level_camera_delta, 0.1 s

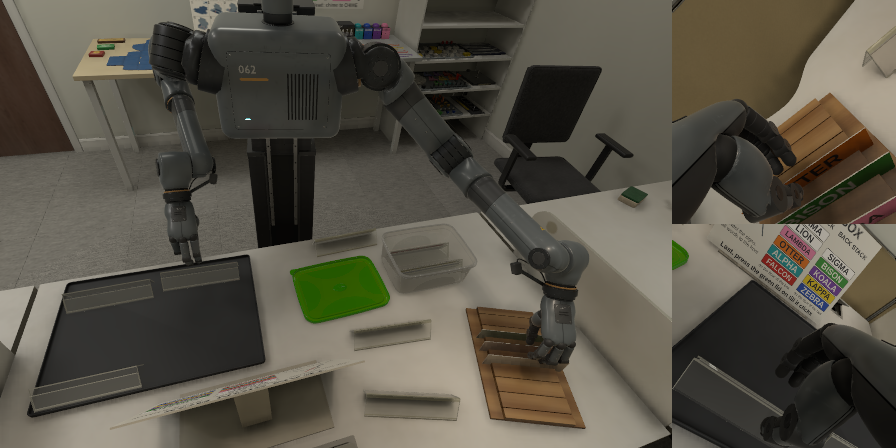R -318 714 640, 1 100 -1, 24 -2 -97, 44, tips 17 17 124, 26 77 124, 6 77 124, -13 40 67. L 501 730 408, 1 100 -1, 7 1 100, 18, tips 17 -26 123, 25 -61 124, 6 -62 125, -14 -63 121. Base. Camera 814, 5 68 73, 100 -7 0

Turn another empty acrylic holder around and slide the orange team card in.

R499501499500500500501t501500500i500500500r500500500 L500500499500500500499t500497501i500498500m500499500r500500500 B500500500
